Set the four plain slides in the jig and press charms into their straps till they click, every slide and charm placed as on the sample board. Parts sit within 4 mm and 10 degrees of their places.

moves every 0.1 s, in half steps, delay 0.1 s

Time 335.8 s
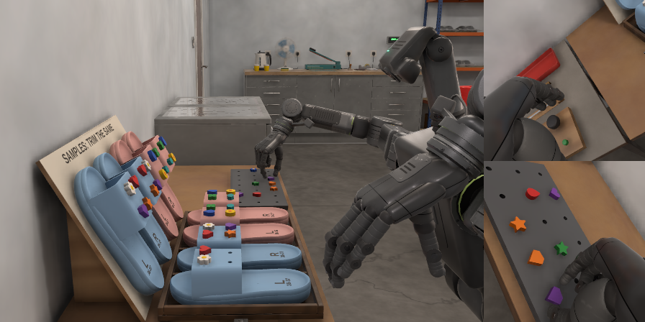C514 R522605625500600500419500441016t515525624i515568625m506544574r490540566l479539560e611568617 L541563374500600500600500502096t515512623i521394624m504394625r487393622l472396602e613568342

hold
R500500498
hold
Rt500506500i500496500
Rt500511500i501490501
Rt500507500i500493501
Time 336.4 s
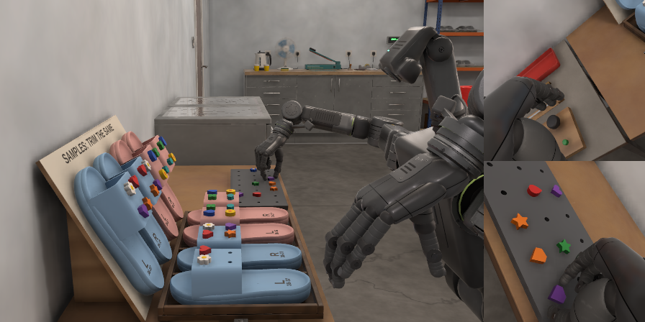C514 R522605625500600500419500441016t515525625i515568625m506544574r490540566l479539560e612568617 L541563374500600500600500502096t515512623i521394624m504394625r487393622l472396602e613568342

Rt501507499i501495499m500499499r500500499l500500499
Rt501508498i501493497m500500497r500500497l500500497
Rl501500497
Rt500509498i501491498m500500497r500500497
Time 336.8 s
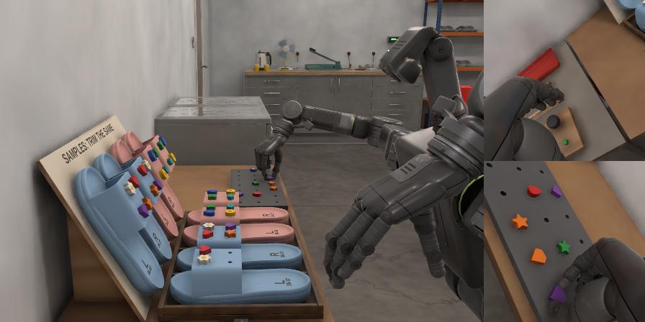C514 R522605624500600500419500441006t515532625i516563626m506544574r490540565l479539559e612568617 L541563374500600500600500502096t515512623i521394624m504394625r487393622l472396602e613568342

Rm500500497r500500497l501501497
Rm500500497
Rm500500497r500500497
Rm500500497r500501497l500501498
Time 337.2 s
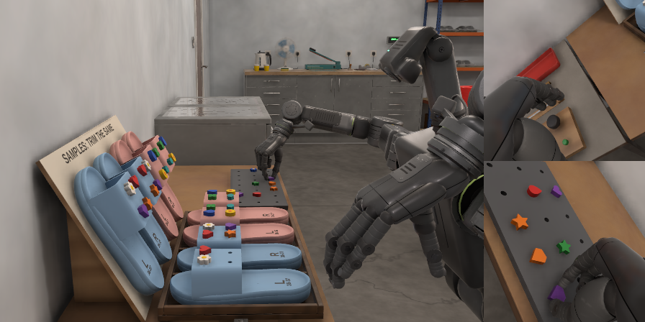C514 R522605624500600500419500441006t515533625i515562626m506544570r490540561l479540555e612568617 L541563374500600500600500502096t515512623i521394624m504394625r487393622l472396602e613568342

R500494500
R500484500m500500497
R498468494
R499454484m500500498r500501499l500501499
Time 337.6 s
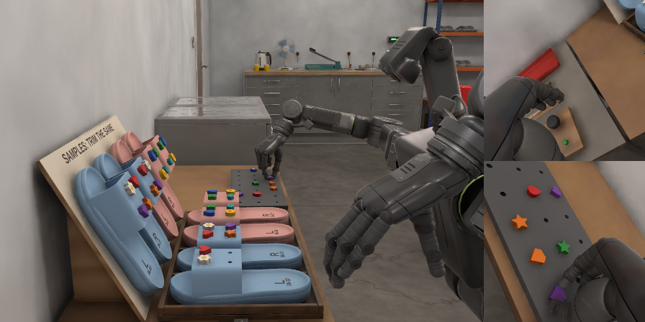C514 R522604625500600500419500441006t515533625i515562626m506544567r490541558l479541553e611568617 L541563374500600500600500502096t515512623i521394624m504394625r487393622l472396602e613568342

R495454458500498500500
R489464425
R485474401500496500500
R484476393
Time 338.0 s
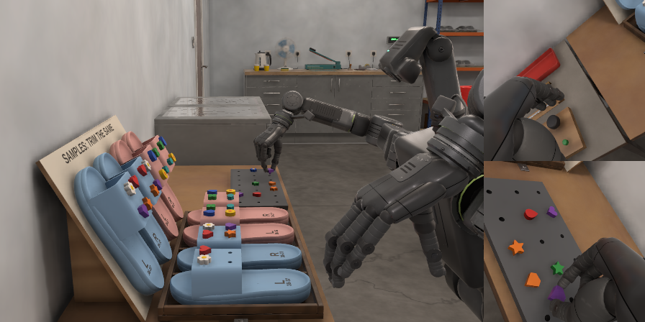C514 R521596616500600500420500440006t515533625i515562626m506544565r490542557l478541552e611568617 L541563374500600500600500502096t515512623i521394624m504394625r487393622l472396602e613568342

R484478393500498500500
R484476391498496500500
R484478393
R484478395500498500500
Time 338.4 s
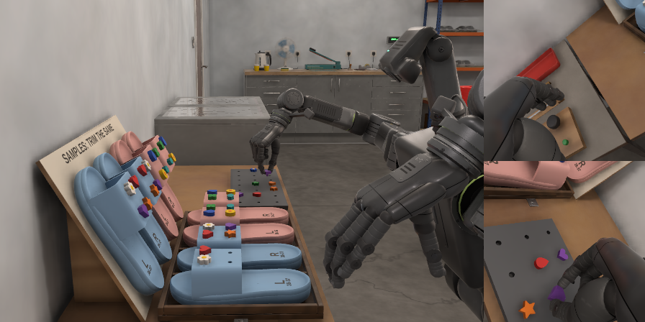C514 R518591593500600500421500438006t515533625i515562626m506544565r490542557l478542552e608567617 L541563374500600500600500502096t515512623i521394624m504394625r487393622l472396602e613568342

R484478395500498500500
R486476393498496500500
R486476391498496500500
R484478393e432482493
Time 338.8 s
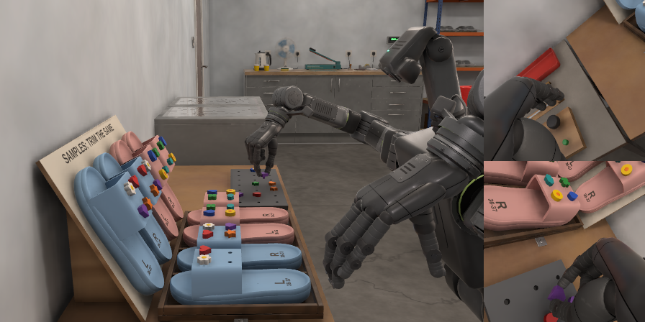C514 R514587571501600500422500437006t515533625i515562626m506544565r490542557l478542552e598565617 L541563374500600500600500502096t515512623i521394624m504394625r487393622l472396602e613568342

R484478395500498502500e427474487
R484476393500496502500e421470482
R486478395500496500500e420468476
R486478395e416470468
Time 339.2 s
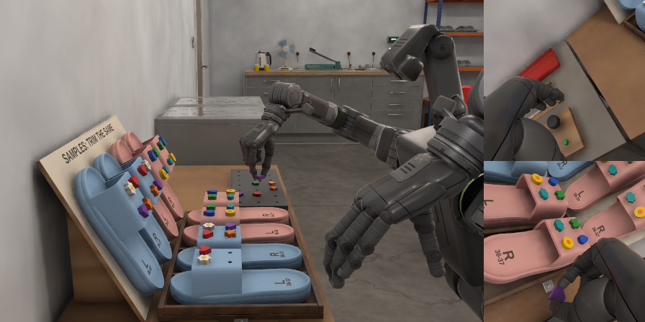C514 R511583548500600500424500435006t515533625i515562626m506544565r490542557l478542552e582560614 L541563374500600500600500502096t515512623i521394624m504394625r487393622l472396602e613567342

R484476393498498500500e413468460
R486480393498496500500e413468452
R486482395500496502500e418466446
R486484393e418468438
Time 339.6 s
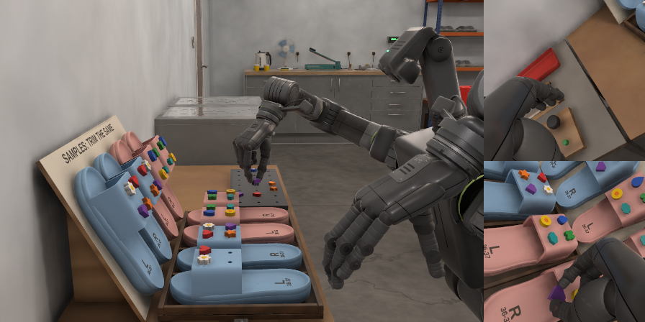C514 R507578525501600500425501433006t515533625i515562626m506544565r490542557l478542552e564553606 L540563374500600500600500502096t515512623i521394624m504394625r487393622l472396602e613567342

R486488393500498502500e423468432
R484490393498496500500e427468424
R484494393
R486498393
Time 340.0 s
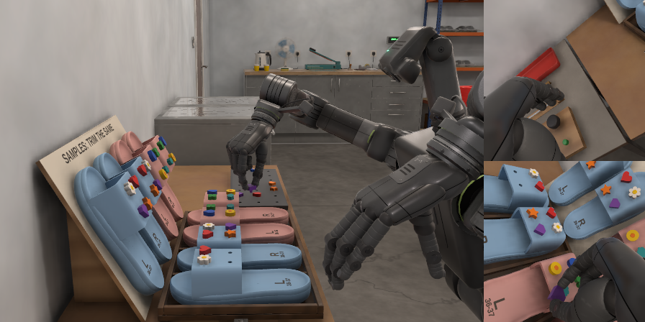C514 R504576502501600500427501432006t515533625i515562626m506544565r490542557l478542552e547546591 L541563374500600500600500502096t515512623i521394624m504394625r487393622l472396602e613568342

R486502393500498502500
R486504393500496502500e449480406
R486506395e457484407
R486508395498496502500e461490403
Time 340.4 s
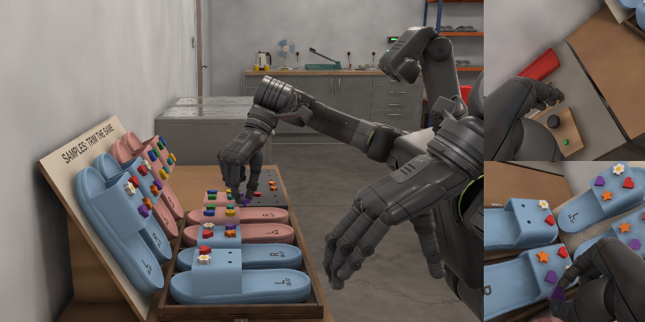C514 R501577479501600501428501430006t515533625i515562626m506544565r490542557l478542552e535542572 L541563373500600500600500502096t515512623i521394624m504394625r487393622l472396602e613568342

R486510395e467494401
R486512395
R485508399500498502500
R487510403500496500500
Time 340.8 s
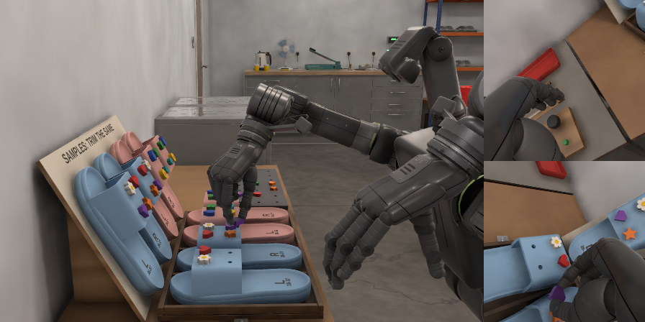C514 R497579456500600500430501429006t515533625i515562626m506544565r490542557l478542552e528540551 L541563373500600500600500502096t515512623i521394624m504394625r487393622l472396602e613567342

R488508419
R492504443498498502500
R494502471t501509498i501492498
R499498490
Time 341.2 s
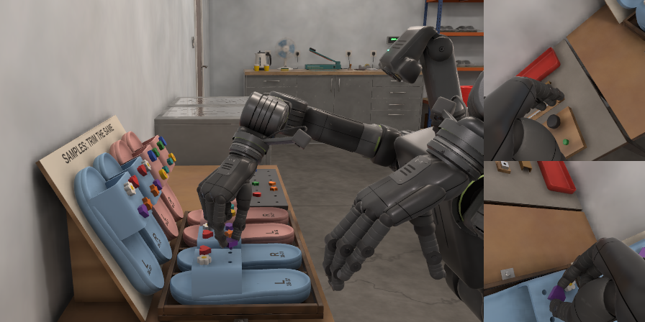C514 R495581438501600501431501428006t515533625i515562626m506544565r490542557l478542552e525542534 L541563373500600500600500502096t515512623i521394624m504394625r487393622l472396602e613567342

hold
hold
hold
R502508504500498500500e500500502
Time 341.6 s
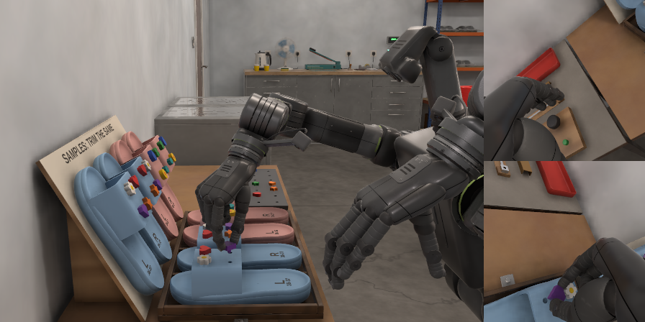C514 R494581437500600500431500427005t515533625i515563626m506544565r490542557l478542552e525542533 L541563374500600500600500502096t515512623i521394624m504394625r487393622l472396602e613567342

R502518504500496500500
R502522504500496500500
R502518502500496500500
R502516502
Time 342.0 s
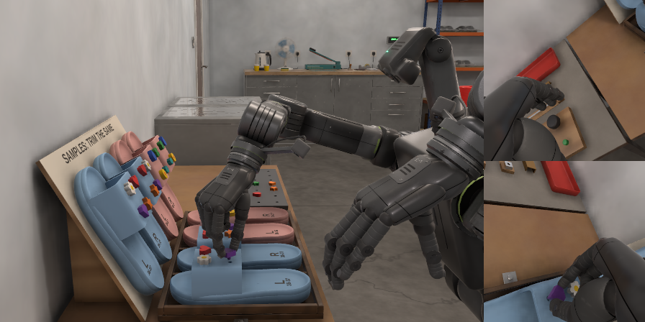C514 R494585437500600500433500426005t515533625i515563626m506544565r490542557l478542552e525543533 L541563373500600500600500502096t515512623i521394624m504394625r487393622l472396602e612568342

R502512502
R502506502
hold
hold
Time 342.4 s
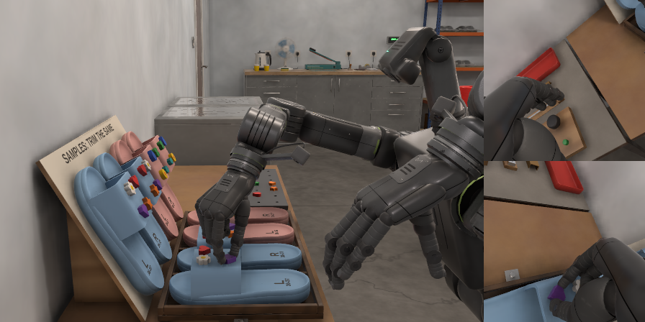C514 R494587437501600500433501425005t515533625i515563626m506544565r490542557l478542552e524545534 L541563373500600500600500502096t515512623i521394624m504394625r487393622l472396602e612568342

Rt501507498i501494498
Rt500502499i500498499
Rt500499500i500501500
Rt500498500i500501500
Rt500498500i500502500
Rt500497500i500502500
Rt500494500i499505500m500500502r500500501l500499501
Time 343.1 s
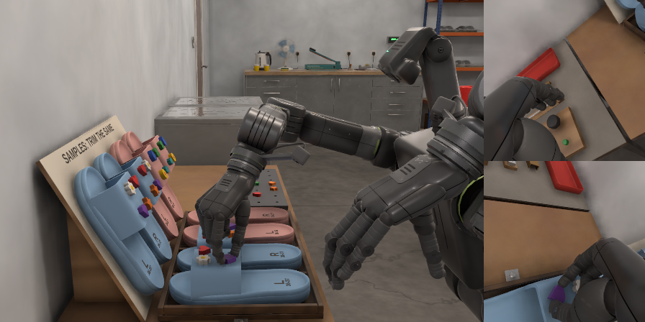C514 R494588437501600500433501425009t515531625i515565626m506544565r490542557l478542552e524545534 L541563373500600500600500502096t515512623i521394624m504394625r487393622l472396602e612568342

Rt500494500m500501503r500500502l500498504
Ri500502500m500500504r500498506l500499503
Rt500499500m500500504l500499503
Rm500500504r500500504l500500503
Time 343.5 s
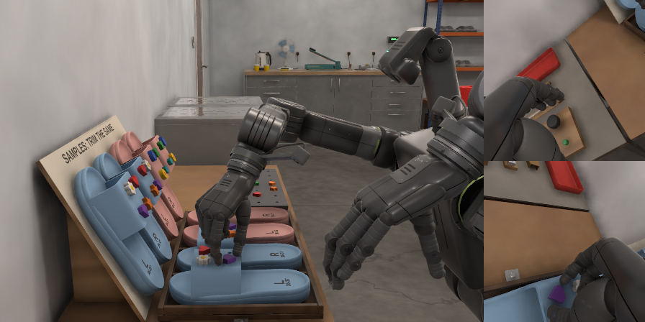C514 R494588437501600500434501425017t515525625i515569626m506544568r490541561l478540555e524545534 L541563373500600500600500502096t515512623i521394624m504394625r487393622l472396602e612568342

Rm500500502r500500502
Rm500500502r500500502
Rm500500502r500500502l501500502
Rr500500502
Rm500500502
R502494502l500499501
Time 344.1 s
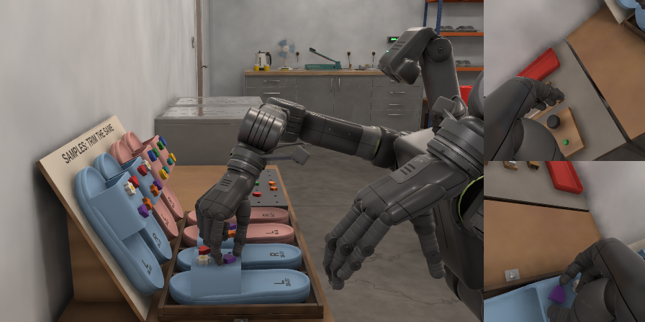C514 R494588437501600500434501425016t515525625i515569626m507544572r490540566l479540559e524545534 L541563374500600500600500502096t515512623i521394624m504394625r487393622l472396602e612568342

R502490502
R502488502m500499501
R506484504
R509480509
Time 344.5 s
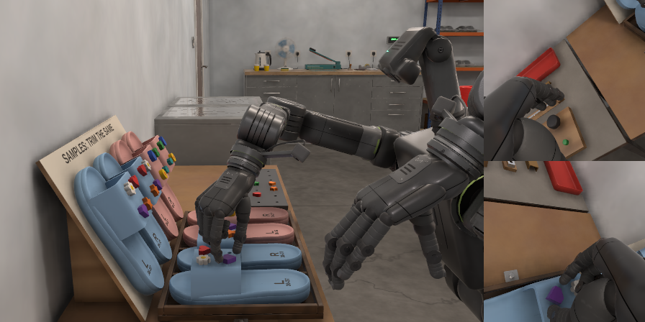C514 R494586437501600500434501425016t515525625i515569626m507544574r490540566l478539560e525544534 L541563374500600500600500502096t515512623i521394624m504394625r487393622l472396602e612568342

R519484517
R526494524i500500499
R521502520
R509510511
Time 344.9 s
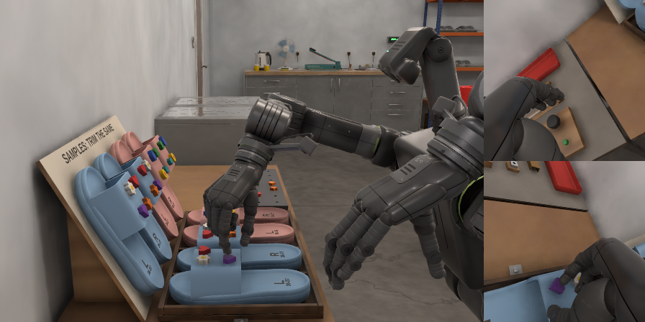C514 R498584440500600500434500425015t515525625i515568625m507543574r490540566l478539560e525543537 L541563374500600500600500502096t515512623i521394624m504394625r487393622l472396602e612568342

R504522504
R502530502e498510502
R502528502
Ri499501501
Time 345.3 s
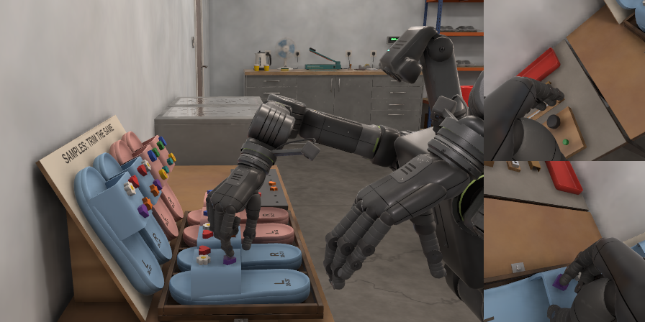C514 R498586441499600499433498425015t515525625i515567624m507543574r490540566l478539560e525544539 L541563374500600500600500502096t515512623i521394624m504394625r487393622l472396602e613567342

Ri499502502
hold
R504522506
R504508506i499504502
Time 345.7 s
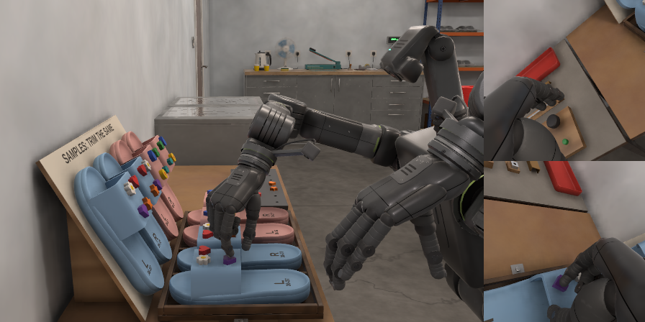C514 R498586440499600498434498425014t515525625i515566625m507543574r490540566l478539560e525544539 L541563374500600500600500502096t515512623i521394624m504394625r487393622l472396602e613567342

R504488506i500504502
R503454512504502498500i500504501
R504424524502506500500i500502500
R514434559500512500500i500499499e517462543
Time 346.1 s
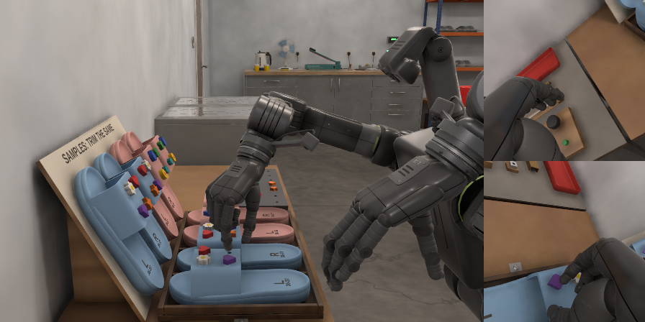C514 R498580442500600500433500426016t515525625i515570627m507543574r490540566l478539560e525542539 L540563373500600500600500502096t515512623i521394624m504394625r487393622l472396602e613567342

R519464594500516500500i500498499e520474582
R520486614500518500500e523486596
R520494616500520498500e527496598
R520496614500520498500e531502593
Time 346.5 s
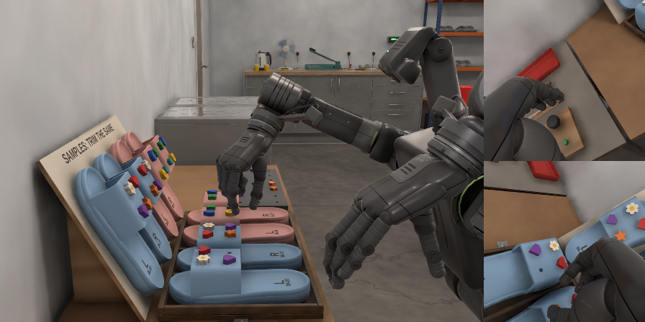C514 R502573461500600500424499435015t515525625i515568626m507543574r490540566l478539560e530536554 L541563374500600500600500502096t515512623i521394624m504394625r487393622l472396602e612568342

R522498616500518498500e539506597
R522498614502516500500e543512595
R520498614502516500500e549514592
R520500616500516498500e558516588
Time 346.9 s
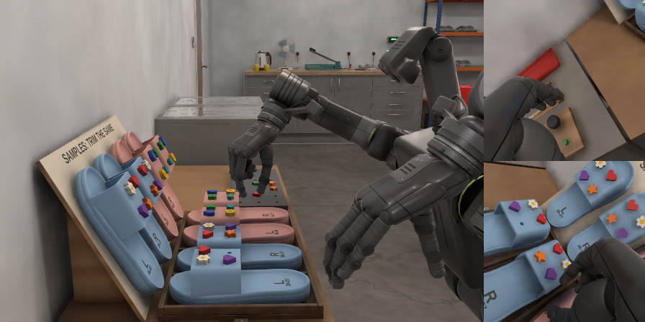C514 R506573485499600500416499445015t515525625i515568625m507543574r490540566l478539560e538537575 L541563374500600500600500502096t515512623i521394624m504394625r487393622l472396602e613567342

R520500616500516498500
R520500616502516498500
R520496614502518500500
R522498614502518500500
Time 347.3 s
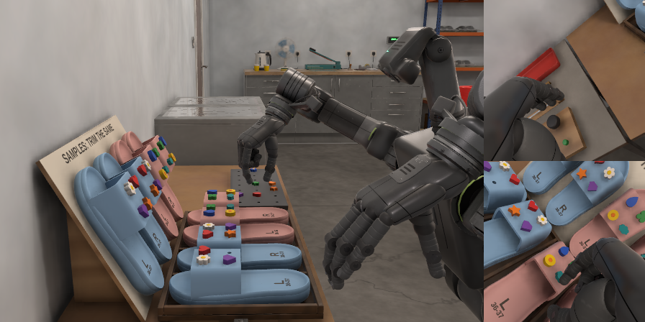C514 R509573510500600500410500456015t515525625i515568625m507543574r490540566l478539560e551542593 L541563374500600500600500502096t515512623i521394624m504394625r487393622l472396602e613568342

R522498614500516500500e584534564
R520500614500516498500e590530559
R520500614500516498500e587536548
R520502614502516500500e585540540
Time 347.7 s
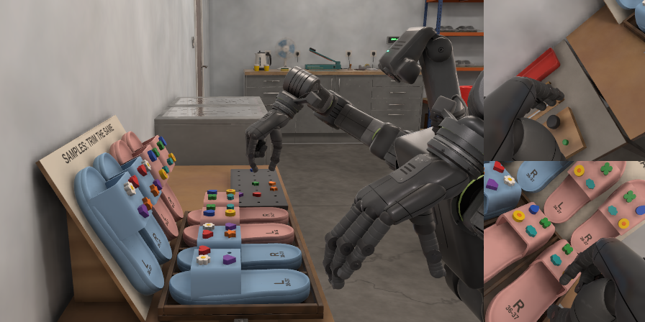C514 R513573534500600499406500467015t515525625i515568625m507543574r490540566l478539560e569549608 L541563374500600500600500502096t515512623i521394624m504394625r487393622l472396602e613568342

R520506614502518500500
R520510614500520500500
R520518612500520500500
R518528610502518500500
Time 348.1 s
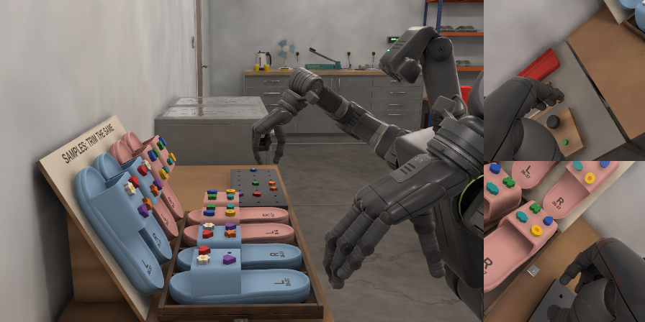C514 R517575558500600499402500480015t515525625i515568625m507543574r490540566l478539560e587558616 L541563374500600500600500502096t515512623i521394624m504394625r487393622l472396602e613567342

R518538606502516498500
R519550602500516498500
R517556596500516500500
R515562591502516500500e571534495
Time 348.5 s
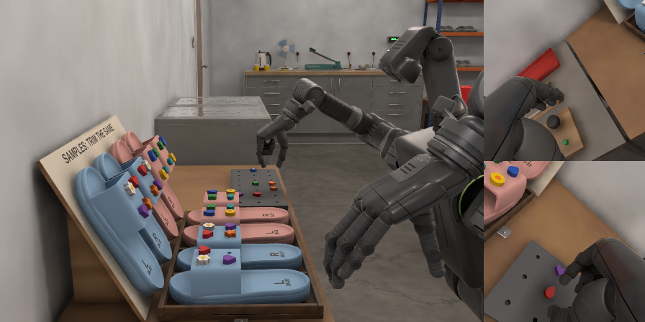C514 R521584580500600499400500492015t515525625i515568625m507543574r490540566l478539560e605567618 L541563374500600500600500502096t515512623i521394624m504394625r487393622l472396602e613567342

R516564585502516500500e563530493
R511566567500512500500e551524492
R509560545500508502500e539514493
R505552520e525508494
